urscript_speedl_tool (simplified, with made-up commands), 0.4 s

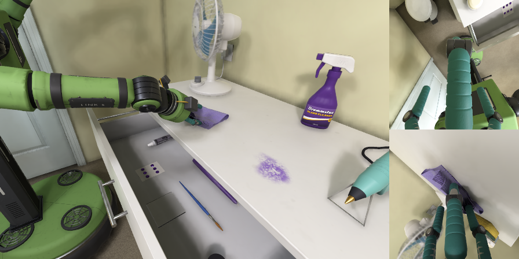R 7 278 546, 48 55 68, -44 82 -35, 48. L -350 -46 890, 0 100 0, 56 0 -83, 102. Camera 515, 1 52 85, 100 -3 0

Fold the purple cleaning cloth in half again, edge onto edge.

right: speedl(in_tool([-0.017, -0.009, -0.003, -0.07, 0.04, -0.05]), a=5)
right: rq_move(113)
left: speedl(in_tool([0.000, 0.000, 0.000, 0.00, 0.00, 0.00]), a=5)
left: rq_move(0)
